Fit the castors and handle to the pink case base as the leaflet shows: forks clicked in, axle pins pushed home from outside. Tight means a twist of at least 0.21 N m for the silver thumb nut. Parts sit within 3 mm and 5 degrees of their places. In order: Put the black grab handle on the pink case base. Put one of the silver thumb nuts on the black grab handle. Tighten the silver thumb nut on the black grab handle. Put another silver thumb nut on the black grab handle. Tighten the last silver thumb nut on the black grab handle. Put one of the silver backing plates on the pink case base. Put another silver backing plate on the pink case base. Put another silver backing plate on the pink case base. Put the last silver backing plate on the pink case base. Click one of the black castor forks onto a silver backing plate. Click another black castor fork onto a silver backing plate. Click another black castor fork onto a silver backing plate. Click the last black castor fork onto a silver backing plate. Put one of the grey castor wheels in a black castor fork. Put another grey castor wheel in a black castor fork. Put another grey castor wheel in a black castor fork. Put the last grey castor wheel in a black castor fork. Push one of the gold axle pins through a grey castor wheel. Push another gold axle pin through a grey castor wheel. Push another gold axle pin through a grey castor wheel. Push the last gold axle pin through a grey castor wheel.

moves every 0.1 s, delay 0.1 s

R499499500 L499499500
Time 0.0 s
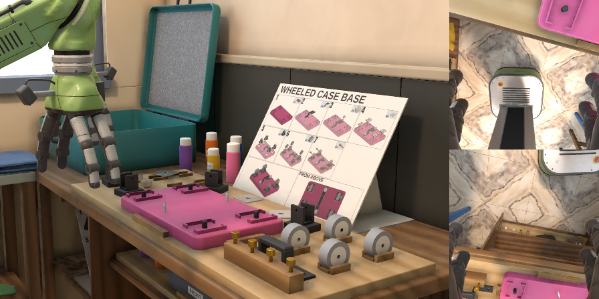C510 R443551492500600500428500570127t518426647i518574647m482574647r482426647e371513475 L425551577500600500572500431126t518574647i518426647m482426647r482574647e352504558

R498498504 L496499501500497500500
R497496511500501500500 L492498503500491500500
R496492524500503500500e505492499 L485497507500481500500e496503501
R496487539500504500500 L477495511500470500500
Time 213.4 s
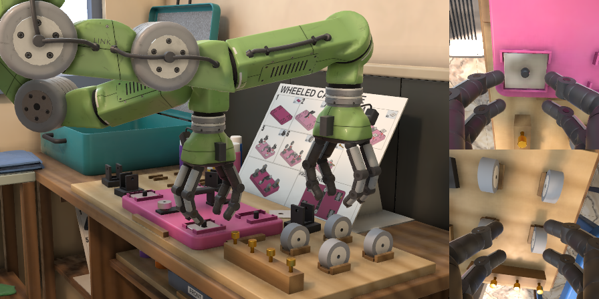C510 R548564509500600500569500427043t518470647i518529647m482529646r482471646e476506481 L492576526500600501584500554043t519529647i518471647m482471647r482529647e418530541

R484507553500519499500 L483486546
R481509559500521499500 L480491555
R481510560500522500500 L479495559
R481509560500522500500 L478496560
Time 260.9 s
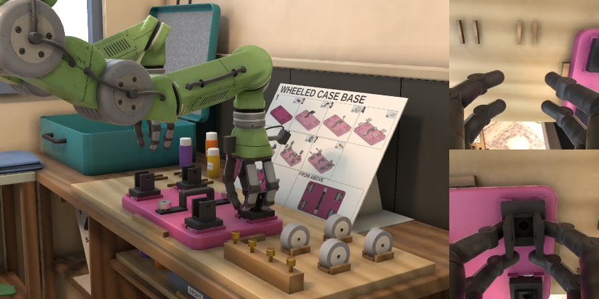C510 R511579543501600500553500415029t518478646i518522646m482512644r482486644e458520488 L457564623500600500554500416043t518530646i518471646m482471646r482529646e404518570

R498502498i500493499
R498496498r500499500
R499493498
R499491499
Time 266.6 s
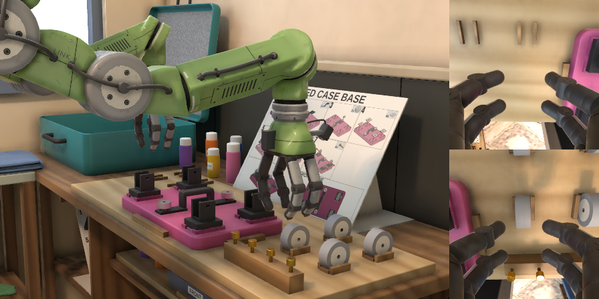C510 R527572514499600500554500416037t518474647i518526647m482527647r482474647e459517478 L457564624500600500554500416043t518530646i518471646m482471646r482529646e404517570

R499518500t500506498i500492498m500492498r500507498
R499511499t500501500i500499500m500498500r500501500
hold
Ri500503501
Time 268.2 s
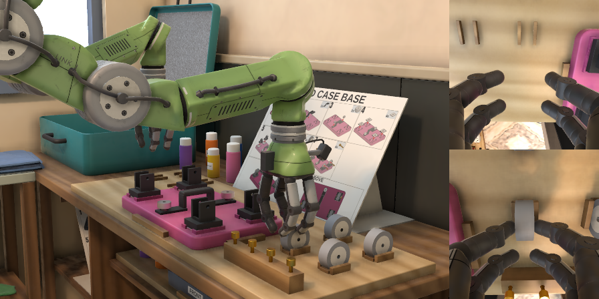C510 R527580514500600500555500416017t518484647i518517647m482513645r482487645e459520478 L457564624500600500554500416043t518530646i518471646m482471646r482529646e404517570

R500495499i500484493
R499489500t500513495i500483493m500493497r500507497
R496479505i500484494
R492469512499501499500
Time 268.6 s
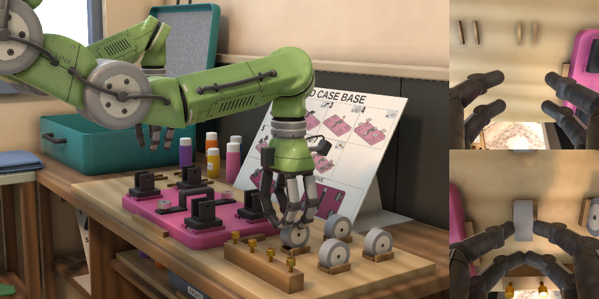C510 R527577515500600500555500416015t518485646i518515646m482506643r482494643e459519478 L457564624500600500554500416043t518530646i518471646m482471646r482529646e404517570

R486463525497501498500
R478463537495501498500
R473464546494500497500
R473468548494500497500
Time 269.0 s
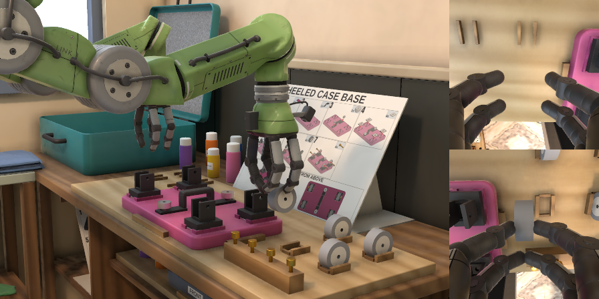C510 R520563526503600495554494416015t518485646i518516646m482506643r482494643e458514481 L457564623500600500554500416043t518530646i518471646m482471646r482529646e404517570

R476481543495501498500
R480495534497501498500
R487505520498500499500
R493508509
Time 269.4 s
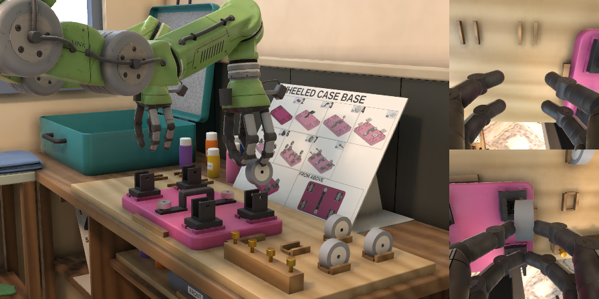C510 R511557542508599488553486416015t518485646i518516646m482506643r482494643e458509490 L457564624500600500554500416043t518530646i518471646m482471646r482529646e404517570

R498506502
hold
hold
hold
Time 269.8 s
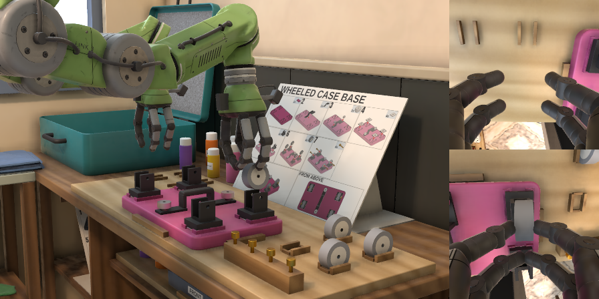C510 R510559544507599488553486416015t518485646i518516646m482506643r482494643e457510492 L457564624500600500554500416043t518530646i518471646m482471646r482529646e404517570

R499500499
R499501499
R500503499
R500503499
R499502500
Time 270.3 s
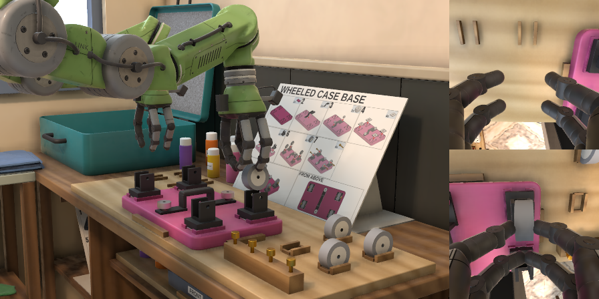C510 R510560544507599488553486416015t518485646i518516646m482506643r482494643e457511492 L457564624500600500554500416043t518530646i518471646m482471646r482529646e404517570

R498500501501500500500
R499501500502500501500
R500502498503500502500
R500501498503500501500
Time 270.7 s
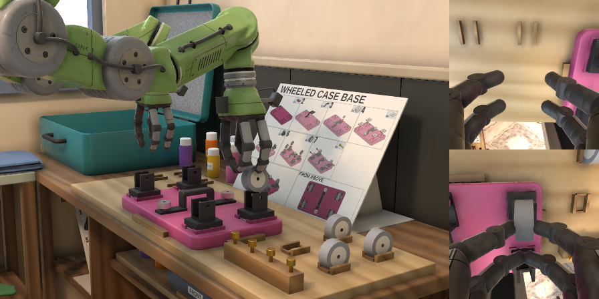C510 R510561544507599489553487416015t518485646i518516646m482506643r482494643e457511492 L457564624500600500554500416043t518530646i518471646m482471646r482529646e404517570

hold
hold
R499500499
hold
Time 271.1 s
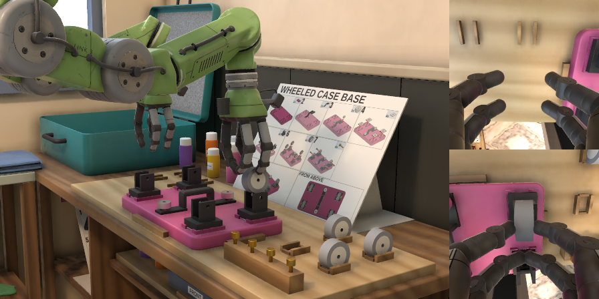C510 R510561544506599492553490416015t518485646i518516646m482506643r482494643e457512491 L457564624500600500554500416043t518530646i518471646m482471646r482529646e404517570

hold
hold
R499500499
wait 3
R501502497503500502500
R502505495506500504500
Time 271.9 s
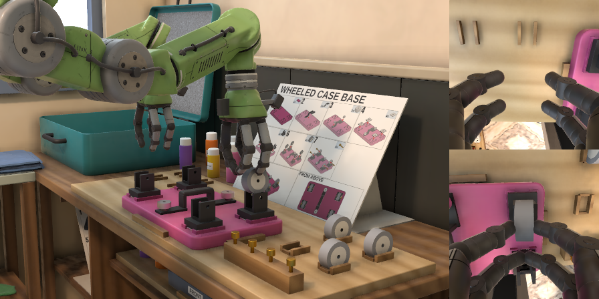C510 R510562544506600492553490416015t518485646i518516646m482506643r482494643e457512491 L457564624500600500554500416043t518530646i518471646m482471646r482529646e404517570

R502509494507500504500
R501511496506500503500
R500512497
R500511498
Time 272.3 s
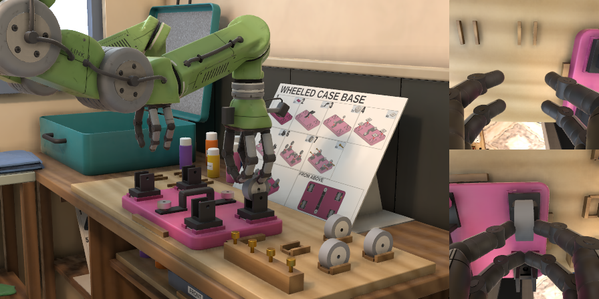C510 R511566543500600500554500416015t518485646i518516646m482506643r482494643e457515488 L457564624500600500554500416043t518530646i518471646m482471646r482529646e404517570

R500508499
R500504500
hold
hold
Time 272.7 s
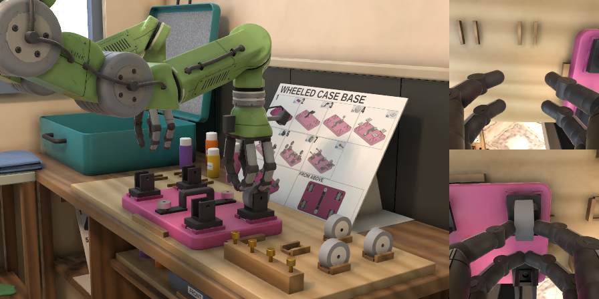C510 R511569543500600500553500415015t518485646i518516646m482506643r482494643e457517487 L457564624500600500554500416043t518530646i518471646m482471646r482529646e404517570

hold
hold
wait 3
Rt500506498i500491497m500497499r500503499 L501499508
R499498499t500501500i500499500m500499500r500501500 L502499519
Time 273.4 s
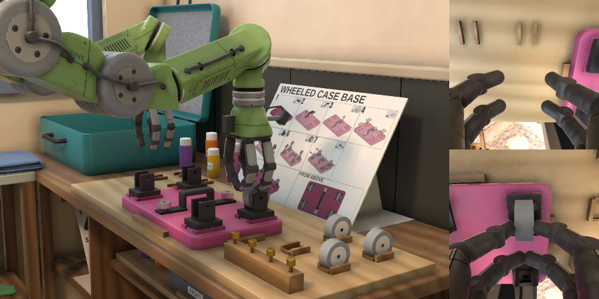C510 R511569543500600500553500415015t518485646i518516646m482506643r482494643e457517487 L457564624500600500554500416043t518530646i518471646m482471646r482529646e404517570

R500494499t500499500i500501500m500501500r500499500 L504499536
R501490499t500499500i500501500m500502500r500498500 L506499550
R506485497t500498500i500502500m500502500r500498500 L507499560
R513482494t500497500i500502500m500503500r500497500 L507499562
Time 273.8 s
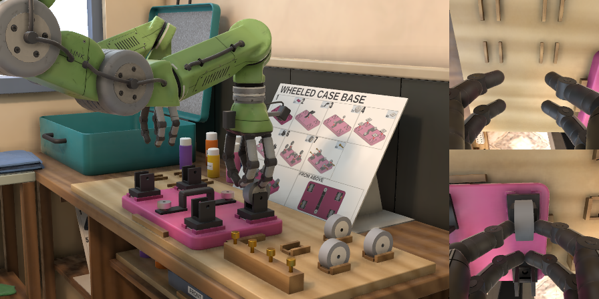C510 R511566542500600500553500415019t518483647i518518647m482508643r482492643e458516487 L459564640499600499554500416043t518530646i518471646m482471646r482529646e409514580

R528489487t500494500i500505500m500509502r500490502 L507498559
R541499481m500511503r500488503 L506497552
R550508477500499500500m500510503r500490503 L504498537
R553511476m500507502r500493502 L503498522
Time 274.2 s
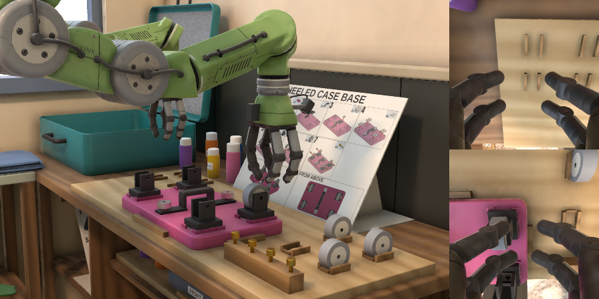C510 R522563538500600500553500416029t518478647i518522647m482515645r482484645e463513489 L461564662499600499554499416043t518530646i518471646m482471646r482529646e417504599

R551512476
R546510478 L500498501
R532506484
R518503490m500501500r500499500
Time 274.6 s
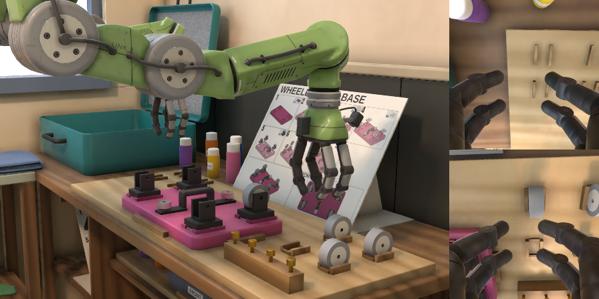C510 R545568529499600500554500416031t518477647i518523647m482522647r482478647e477510490 L462564668500600500554500416043t518530646i518471646m482471646r482529646e419501603

R507501495
hold
R500499500
L499499499
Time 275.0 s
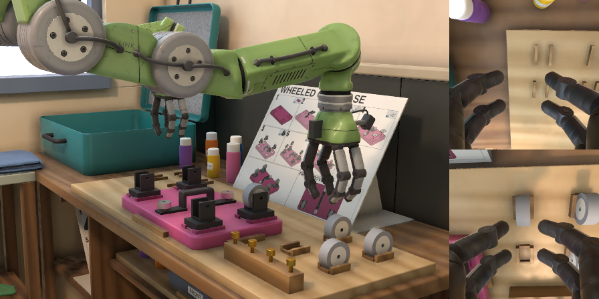C510 R548569527500600500554500416031t518477647i518523647m482523647r482477647e480510490 L462564668500600500554500416043t518530646i518471646m482471646r482529646e419501603

hold
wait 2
L499498498
hold
hold
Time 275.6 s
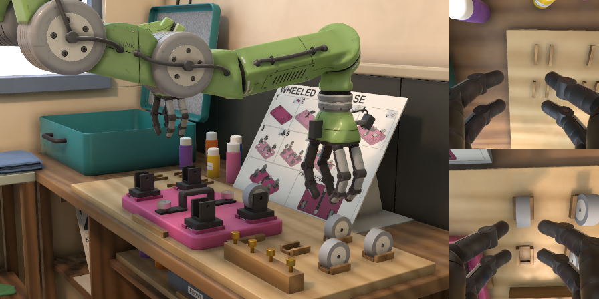C510 R548569528500600500554500416031t518477647i518523647m482523647r482477647e480510490 L462564668500600500554500416043t518530646i518471646m482471646r482529646e419501603

L499499498
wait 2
R499508499500499500500
R498516499
R498523499
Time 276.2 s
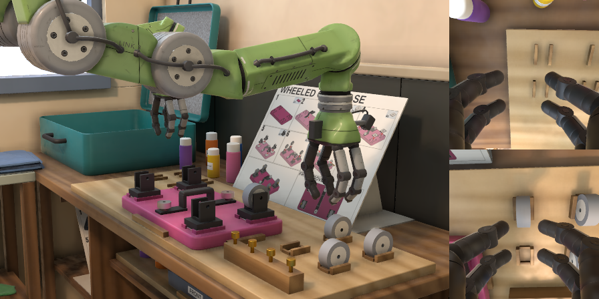C510 R548569528500600500554500416031t518477647i518523647m482523647r482477647e480510490 L462564668500600500554500416043t518530646i518471646m482471646r482529646e419501603

R499524499
R499519498
R499510499
R499503499
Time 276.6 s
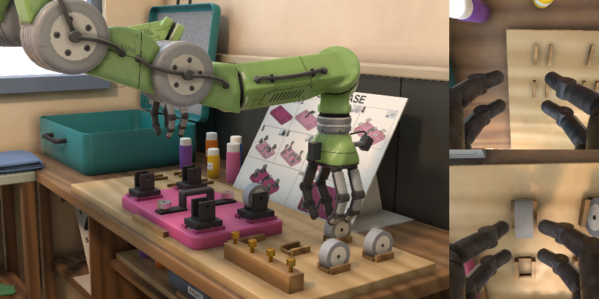C510 R548579528500600500555500416031t518477647i518523647m482523647r482477647e480513490 L462564668500600500554500416043t518530646i518471646m482471646r482529646e419501603

hold
hold
hold
Rt500506500i500494500m500495500r500505500
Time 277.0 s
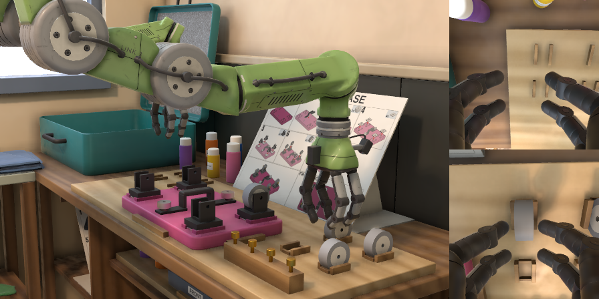C510 R548580528500600500555500416031t518477647i518523647m482523647r482477647e480514490 L462564668500600500554500416043t518530646i518471646m482471646r482529646e419501603

hold
Rt500506500i500494500m500495500r500505500
Rt500505500i500494500m500495500r500505500
Rt500502499i500498499m500499499r500501499
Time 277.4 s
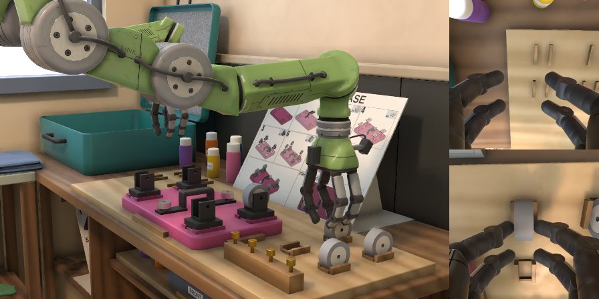C510 R548580528500600500555500416020t518483647i518518647m482518647r482482647e480514490 L462564668500600500554500416043t518530646i518471646m482471646r482529646e419501603

Rt500505498i500492497m500494498r500507498
Rt500509496i500486494m500488495r500512495
Rt500512495i500482493m500485494r500515494
R500497499i500484493
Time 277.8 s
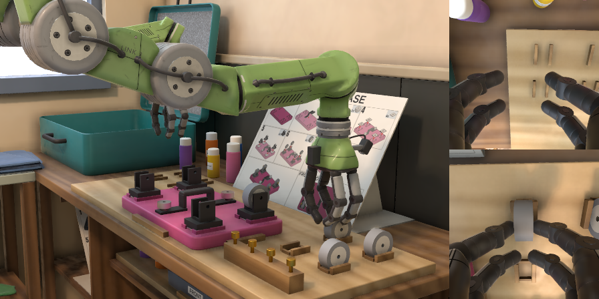C510 R548580528500600500555500416016t518484646i518516646m482509643r482491643e480514490 L462564668500600500554500416043t518530646i518471646m482471646r482529646e419501603

R500493499t500512496i500483494m500494498
R497486501i500483493r500506498
R493479504
R485476513499500500500
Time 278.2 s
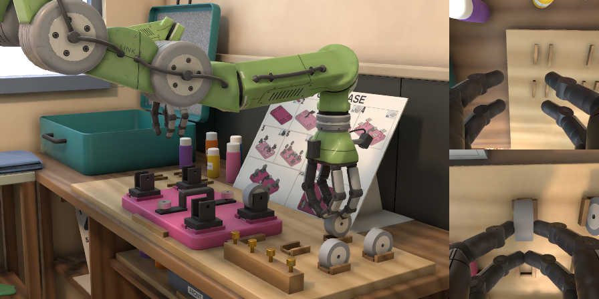C510 R547577528500600500555500416015t518485647i518516646m482506643r482494643e480513490 L462564668500600500554500416043t518530646i518471646m482471646r482529646e419501603

R474477525498500499500
R463481536
R458485541498501499500
R455487544498501499500
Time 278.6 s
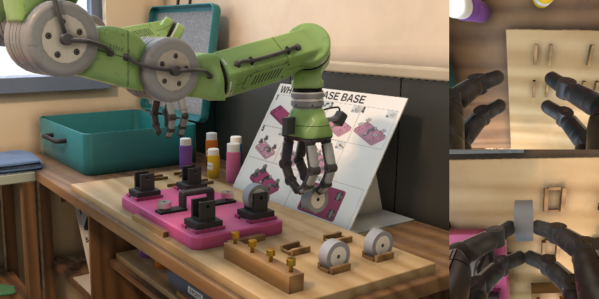C510 R536568540502600499555498416015t518485647i518516646m482506643r482494643e474512493 L462564668500600500554500416043t518530646i518471646m482471646r482529646e419501603

R455488544498500500500
R456487543498500500500i500484494m500495498r500505498
R456487543498500499500
R455487543498500499500
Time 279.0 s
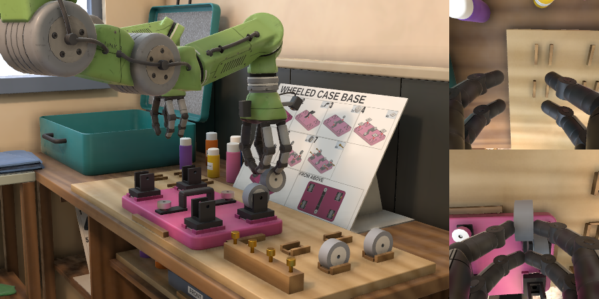C510 R517563558504600495554494416015t518485647i518516647m482506643r482494643e467510500 L462564668500600500554500416043t518530646i518471646m482471646r482529646e419501603

R455487543498500499500
R455487543498500499500t500510496i500484494m500496498r500504498
R455487543
R456487543499501499500i500485494
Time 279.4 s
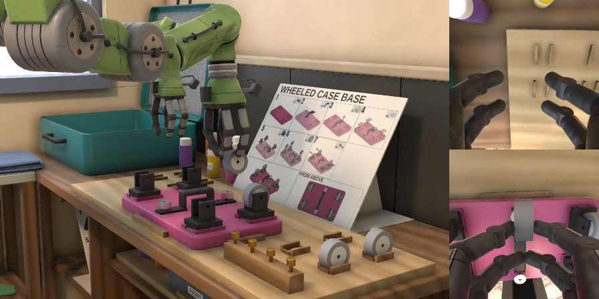C510 R498558576506599491554489417015t518485647i518516647m482506643r482494643e461506511 L462564668500600500554500416043t518530646i518471646m482471646r482529646e419501603

R457488542499501499500
R459494538499500499500
R466503532499500500500
R476510522
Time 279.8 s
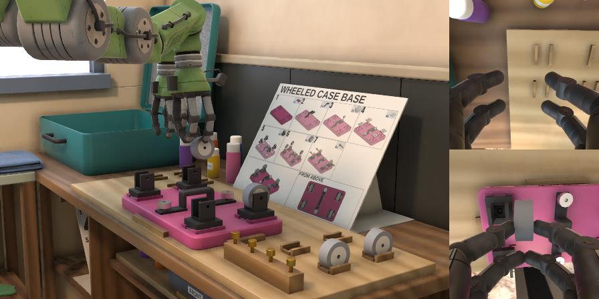C510 R481555593507599488553486417015t518485647i518516647m482506643r482494643e455499524 L462564668500600500554500416043t518530646i518471646m482471646r482529646e419501603

R487511511501500500500
R496509502
R499504499
hold
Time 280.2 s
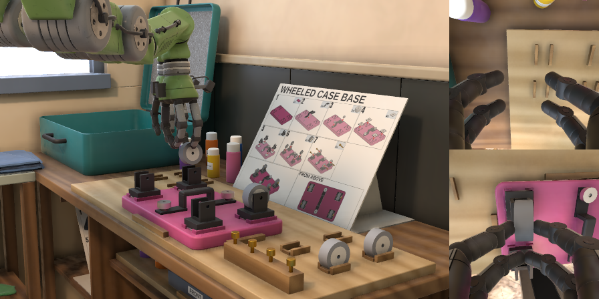C510 R476559598507599488553486416015t518485647i518516647m482506643r482494643e452499530 L462564668500600500554500416043t518530646i518471646m482471646r482529646e419501603

hold
hold
R500499499
R501500499
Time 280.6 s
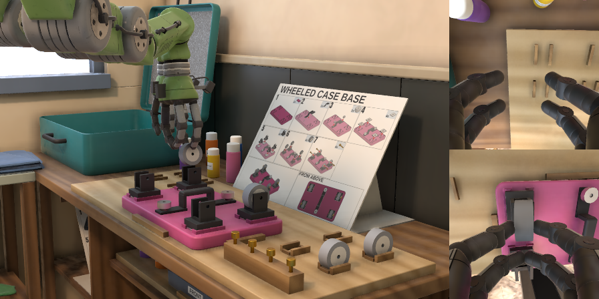C510 R476559598507599488553486416015t518485647i518516647m482506643r482494643e452499530 L462564668500600500554500416043t518530646i518471646m482471646r482529646e419501603

R501501498
R500502498
R499502499
R498500500501500500500
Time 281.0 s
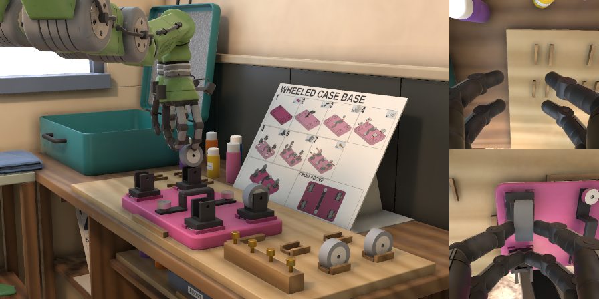C510 R476560598507599488553486416015t518485647i518516647m482506643r482494643e452499530 L462564668500600500554500416043t518530646i518471646m482471646r482529646e419501603

R499501499502500501500
R500502497503500502500
hold
hold
